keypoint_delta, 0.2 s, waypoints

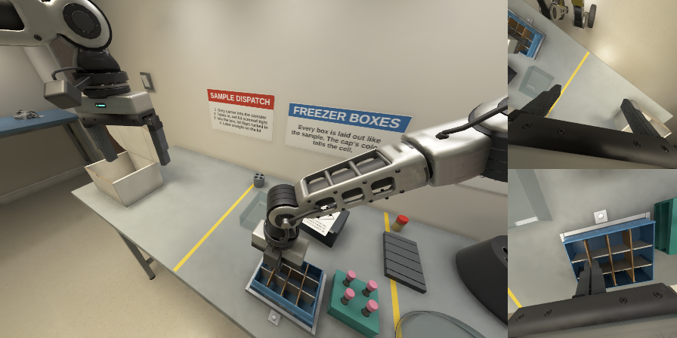R 54 427 217, 0 100 1, 87 0 -50, 1. L -240 169 305, 0 100 0, -99 0 12, 110. Base. Camera 481, 0 55 84, 100 0 0

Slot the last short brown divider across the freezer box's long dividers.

R500510500504501498496501502 B500500500
